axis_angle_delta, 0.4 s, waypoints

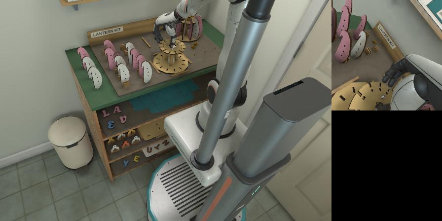R 611 -61 992, 5 -13 -99, 93 37 0, 59, tips 21 26 177, 34 106 178, 9 106 178, -14 58 88, -31 57 80. Base. Camera -336 526 1699, 55 -37 -75, -49 -87 7

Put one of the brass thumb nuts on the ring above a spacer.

position: 0.0 -0.2 3.3; rotation: -0.21 -0.65 0.73 0.7; gripper: 5.3; thumb: 0.0 0.4 0.0; index: 0.0 -0.5 0.0; middle: 0.0 -0.5 0.0; ring: 0.0 0.0 0.6; little: 0.2 -0.2 0.4
base: 0.0 0.0 0.0
